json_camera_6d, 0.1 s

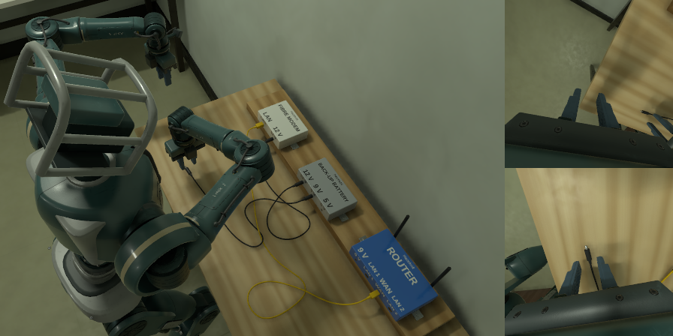R -204 -16 1429, -4 56 83, 84 -44 33, 30. L -288 -295 1489, -2 56 83, 63 65 -42, 30. Base. Camera 2033, 3 -56 -83
{"right": {"position": [-0.204, -0.016, 1.429], "rotation": [-0.549, -0.703, 0.452, 0.835, -0.437, 0.333], "gripper": 0.030}, "left": {"position": [-0.288, -0.295, 1.489], "rotation": [0.775, -0.512, 0.369, 0.631, 0.651, -0.423], "gripper": 0.030}, "base": [0.000, 0.000, 0.000]}

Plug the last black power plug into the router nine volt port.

{"right": {"position": [-0.203, -0.012, 1.436], "rotation": [-0.547, -0.706, 0.449, 0.836, -0.436, 0.331], "gripper": 0.030}, "left": {"position": [-0.288, -0.295, 1.489], "rotation": [0.775, -0.512, 0.369, 0.631, 0.650, -0.423], "gripper": 0.030}, "base": [0.000, 0.000, 0.000]}
